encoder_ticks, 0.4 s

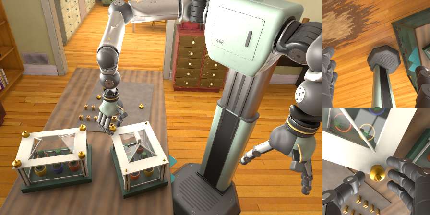R joints 87 34 -104 87 -74 -2 137, 570 -205 171, 2 0 -100, 99 10 2, 36, tips 0 -27 145, 23 25 146, 0 27 147, -23 25 147. L joints 145 60 -140 116 -80 22 -110, 449 383 378, -1 0 -100, 40 -92 0, 126, tips 0 76 145, 23 -74 147, 0 -74 147, -23 -74 147. Torso joints 925. Base. Camera 931 440 847, -56 -56 -61, -74 67 6
3042,2435,868,3034,1206,2023,3605,36,0,-27,145,23,25,146,0,27,147,-23,25,147,3697,2734,450,3367,1141,2295,796,126,0,76,145,23,-74,147,0,-74,147,-23,-74,147,925,0,0,2048

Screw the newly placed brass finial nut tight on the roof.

3111,2423,756,3043,1285,2092,3054,36,0,-28,144,23,25,146,0,26,147,-23,25,146,3696,2734,450,3367,1142,2294,796,126,0,76,145,23,-74,147,0,-74,147,-23,-74,147,925,0,0,2048
